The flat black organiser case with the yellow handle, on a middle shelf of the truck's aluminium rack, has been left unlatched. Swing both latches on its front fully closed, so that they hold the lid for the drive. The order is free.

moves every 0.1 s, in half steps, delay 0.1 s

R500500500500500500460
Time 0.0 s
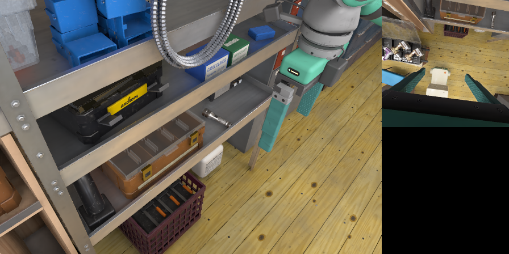C545 R553598349500600500570500571128e639570360

R491502504502500503460
R478508510506500506460
R458516520512500511460
R436522530519500518460
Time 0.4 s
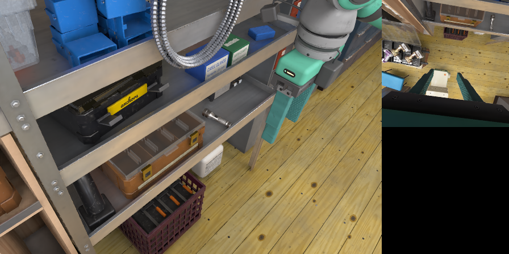C545 R550599350497600503570500571059e638571361

R423526539524502522460
R415528542527502526466e487512509
R412528541528500527500
R412528541528500527500
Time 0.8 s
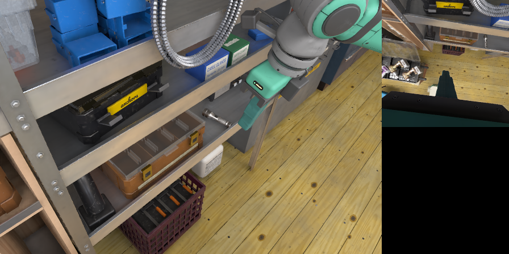C545 R534604358481596520571499571000e635573363

R411526542528502527500
R411526542528502527500e469544525
R413526543528500527500e462562533
R412526544528500527500e466554528
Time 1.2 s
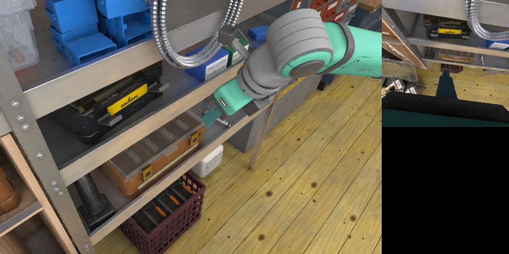C545 R515610367464585538572499570000e629578366

R412522541529500529500e471538517
R414524540528500527500e471534514
R417522538527500526500e468534514
R421520536527502526500e466536513
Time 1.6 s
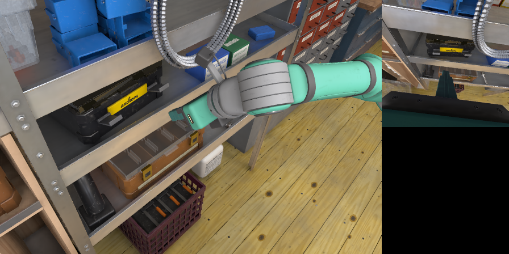C545 R496616375450568553572499569000e622588371

R432518531523502523500
R444516528519500518500
R457510522514500514500
R468508517511500512500
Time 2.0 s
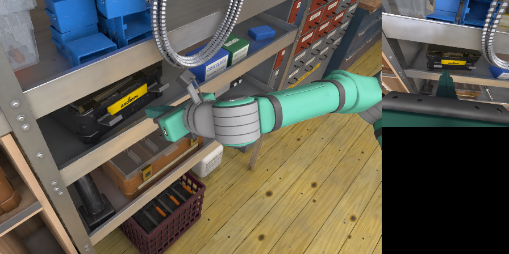C545 R483619381441551563572499569000e614594373

R479506512507500507500
R490502507
R496500501501500502500
hold
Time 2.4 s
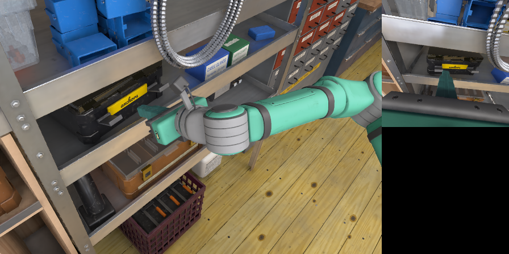C545 R479620383439546565573500569000e611597374

hold
R498502501
R497514502503498501500
R493526504504498502500
R490540507505496504500
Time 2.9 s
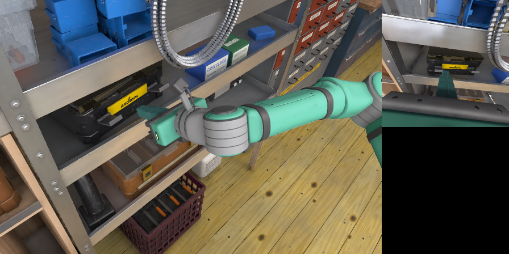C545 R478621383438545565572500569000e611598374

R486550507506496506500
R484552508504496507500
R479552509503496505500e494552509
R477550513504496502500
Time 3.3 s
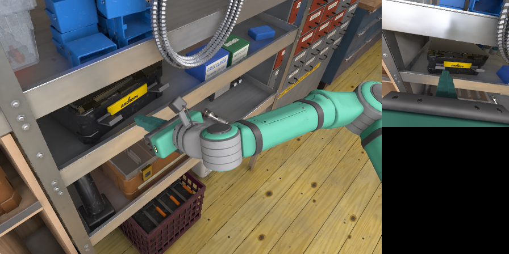C545 R475631385435540564570500571000e611606376

R471548514504496502500
R468544517
R464540519
R463528520
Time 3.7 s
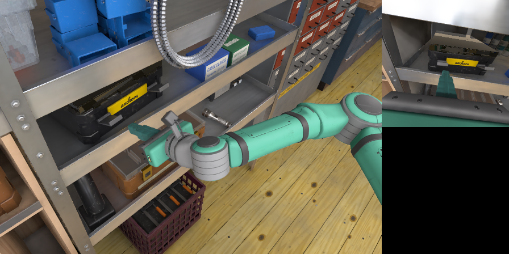C545 R470641388433538564569500573000e608615376

R463518520
R469510518501500502500
R472500516
R472488519502500503500
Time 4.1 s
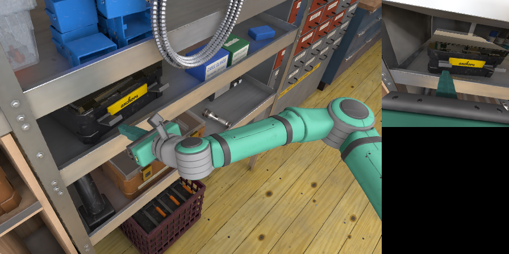C545 R462646392433537564569500573000e602618376

R473476520506500506500
R476464518509500511500
R479456516511500512500
R481460518508500509500
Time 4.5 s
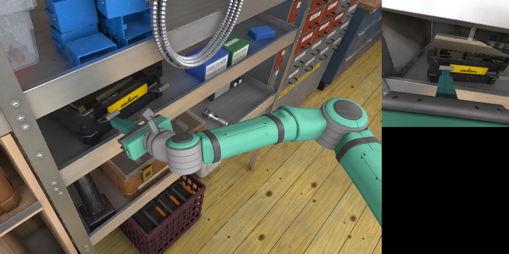C545 R456641396431532565569500573000e598618375

R481470515506500506500
R484482513
R487492509
R491496508
